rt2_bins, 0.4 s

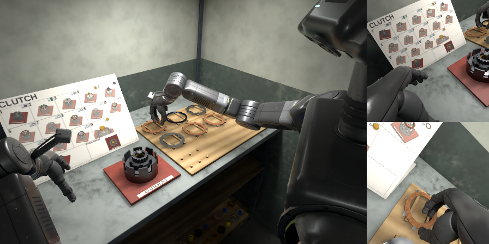R 643 -329 822, -4 2 -100, 95 -32 -4, 26, tips 15 26 124, 24 67 125, 6 67 125, -10 40 66, -21 39 60. L 593 147 903, -17 -30 -94, -87 49 0, 96, tips 15 12 123, 21 -106 124, 4 -106 125, -13 -107 122, -28 -104 102. Base. Camera 132 371 1349, 41 -74 -52, -87 -50 2

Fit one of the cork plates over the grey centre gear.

0 128 128 125 128 128 128 186 128 128 128 128 128 128 128 128 128 128 128 128 128 128 128 128 129 128 128 128 128 0 128 128 128 128 128 128 128 128 128 128 128 128 128 128 128 128 128 128
